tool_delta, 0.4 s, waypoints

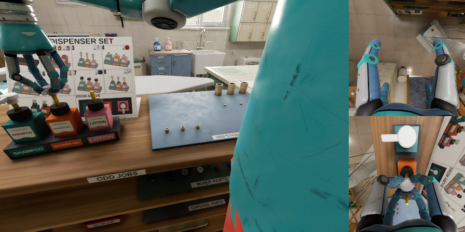R -300 111 321, 0 100 0, 47 0 88, 23, tips 0 -18 122, 18 0 122, 0 19 122, -19 0 122. L -456 -46 -141, 0 100 0, 53 0 85, 126, tips 0 73 123, 73 0 123, 0 -73 123, -73 0 123. Base. Head -58 31. Camera 277, 0 52 86, 100 0 0

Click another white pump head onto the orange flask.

R500500511500500500486t500520488i471500482m500471481r528500482 L500500500500500500500 B500500500
